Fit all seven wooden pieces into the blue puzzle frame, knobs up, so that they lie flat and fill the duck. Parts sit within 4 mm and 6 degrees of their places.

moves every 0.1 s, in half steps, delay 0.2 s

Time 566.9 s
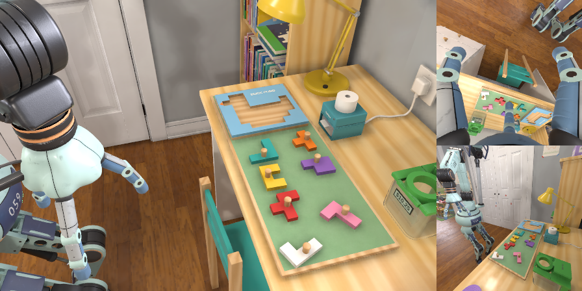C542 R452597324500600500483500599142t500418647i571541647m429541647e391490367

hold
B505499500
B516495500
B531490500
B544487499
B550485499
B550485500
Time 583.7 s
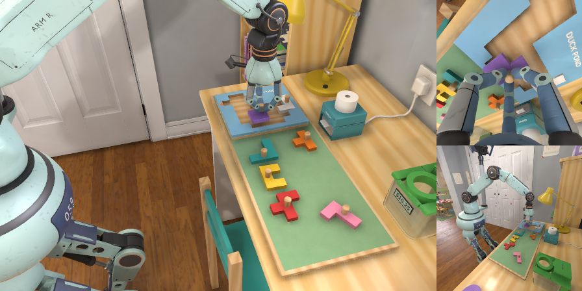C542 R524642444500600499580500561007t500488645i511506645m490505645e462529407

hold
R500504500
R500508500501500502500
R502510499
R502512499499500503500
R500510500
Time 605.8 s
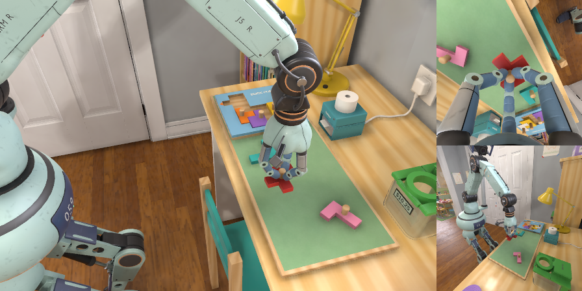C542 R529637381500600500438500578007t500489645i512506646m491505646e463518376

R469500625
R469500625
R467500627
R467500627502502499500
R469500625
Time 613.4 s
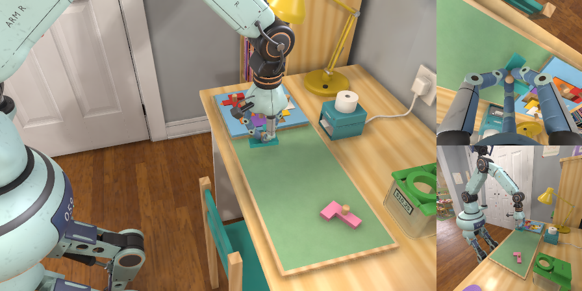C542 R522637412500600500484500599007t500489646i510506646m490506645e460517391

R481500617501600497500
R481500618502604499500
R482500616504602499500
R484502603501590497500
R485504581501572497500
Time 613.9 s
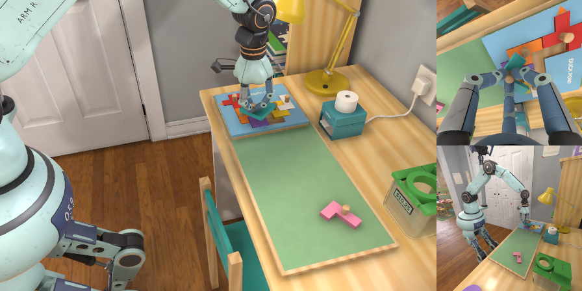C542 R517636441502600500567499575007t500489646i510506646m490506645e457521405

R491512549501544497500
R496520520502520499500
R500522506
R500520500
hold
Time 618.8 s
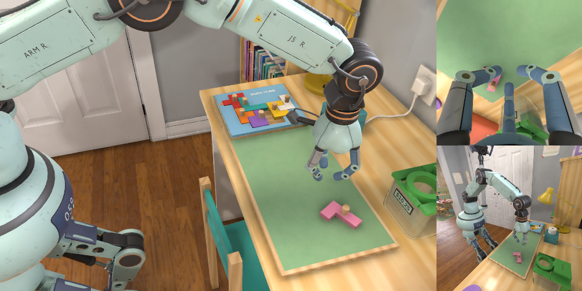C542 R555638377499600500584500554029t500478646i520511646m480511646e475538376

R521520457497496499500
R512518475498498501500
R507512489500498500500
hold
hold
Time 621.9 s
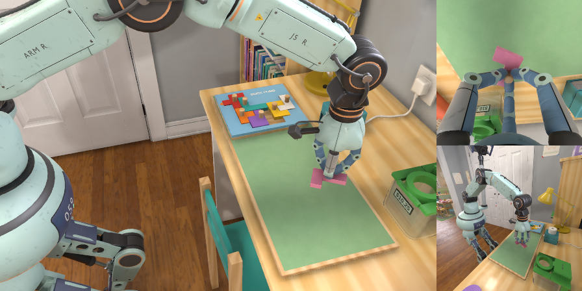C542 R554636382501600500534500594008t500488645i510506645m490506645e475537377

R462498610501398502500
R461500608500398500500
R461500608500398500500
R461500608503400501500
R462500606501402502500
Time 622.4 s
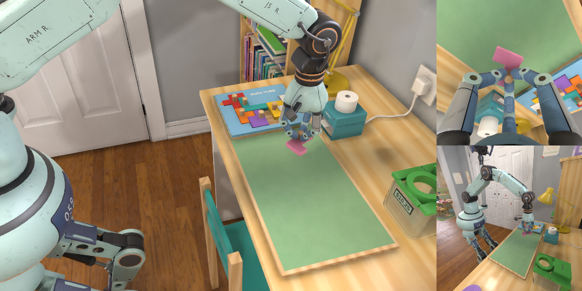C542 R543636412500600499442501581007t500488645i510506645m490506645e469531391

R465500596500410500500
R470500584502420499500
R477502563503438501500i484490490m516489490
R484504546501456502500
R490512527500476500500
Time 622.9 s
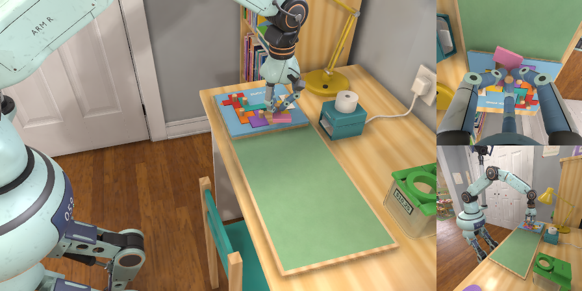C542 R533636439500600500400500507007t500488645i510506645m490506645e465531404

R496520512500490500500
R499524503
R500520500502500499500
R500510500
hold
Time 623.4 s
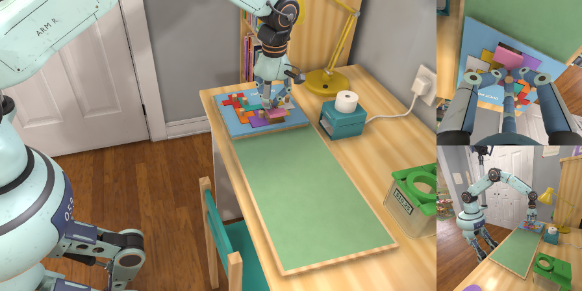C542 R530640446499600500401499485008t500487645i510505645m490505645e465534408

hold
R502502499
R499508498
R499512498501502497500
R499510498t500514492i484491490
R500508500
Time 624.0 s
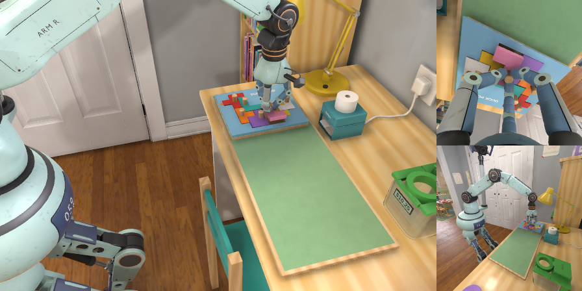C542 R530642445500600501401500485008t500487645i510505645m490505645e465535408

R500510500
R500510500
R500510500
R500510500
R500508500
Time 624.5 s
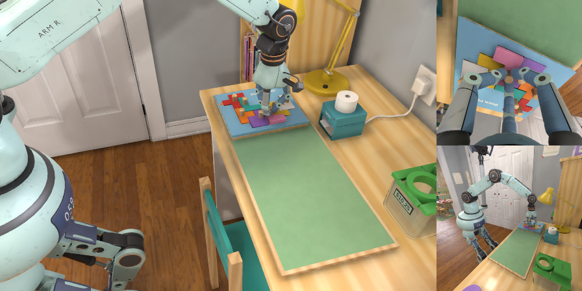C542 R530645445501600501401501486007t500488645i510505645m490505646e466535408

R500506500
R500504500
hold
hold
Rt500509495i490494494m510493493
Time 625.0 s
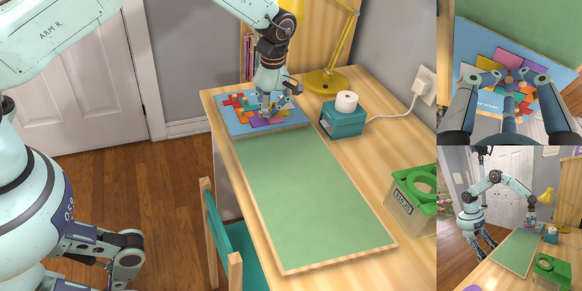C542 R530647445501600501401501486009t500487645i510506645m489505646e466536408

R500500500t500502499i497498499m503498499
Rt500499500i501501500m499501500
R500498500t500497500i503502500m497502500
R500488500t500494500i506504500m493504500
R499472498t500491500i508505500m492505500
R495452498t500494501i506504501m494504501
R487436494i504502501
R462428481
R431432466
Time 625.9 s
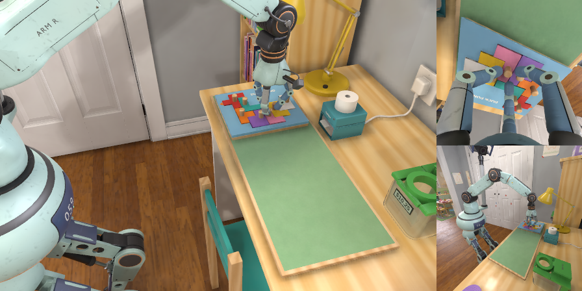C542 R530641445501600501401501486027t500478646i518510646m482510646e464533407

R409446455
R396466449
R393484448499500503500
R398496450
R419500460
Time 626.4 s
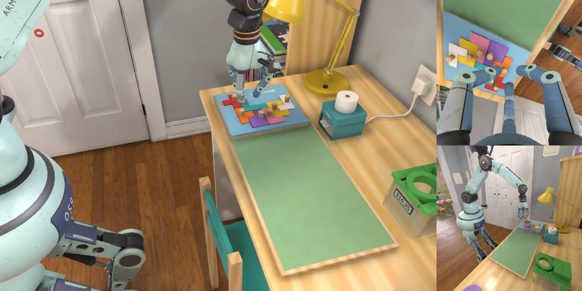C542 R511625435502600502401502486029t500477646i519511646m481511647e450510398

R444502473
R475502488
R493500498
hold
R500500500498500501500
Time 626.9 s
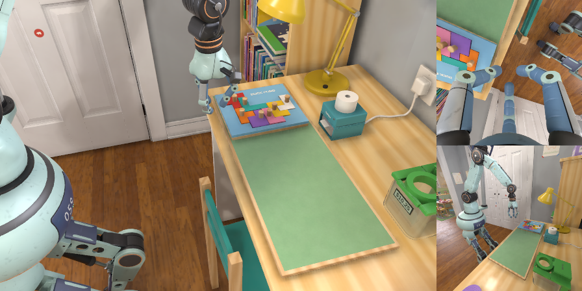C542 R492625426501600501401501486029t500477646i519511646m481511647e439500392

hold
hold
hold
hold
hold
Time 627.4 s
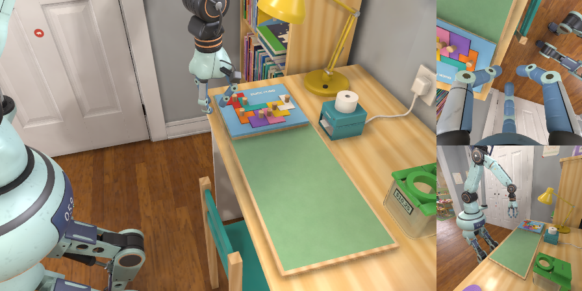C542 R492624426501600500401501486029t500477646i519511646m481511647e439500393

hold
hold
hold
hold
hold
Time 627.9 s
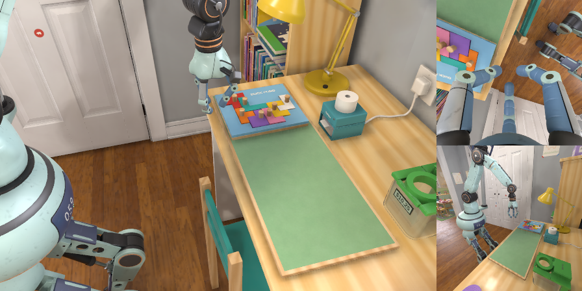C542 R492624426501600500401501486029t500477646i519511646m481511647e439500393

done
